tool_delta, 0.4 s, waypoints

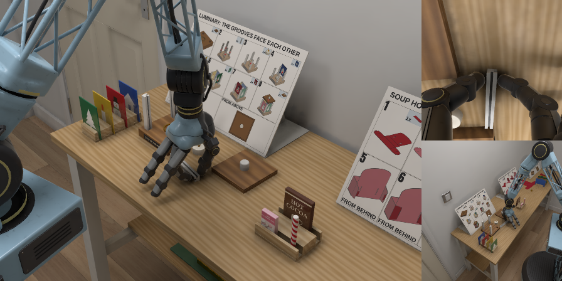R -51 852 1101, 2 100 1, -84 2 -55, 19, tips 0 -23 176, 30 124 157, 0 19 178, -30 125 157. Camera 875, 0 57 82, 100 1 0

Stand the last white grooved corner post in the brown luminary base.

R500499500500500500481t500505500i500501500m500497501r500500500
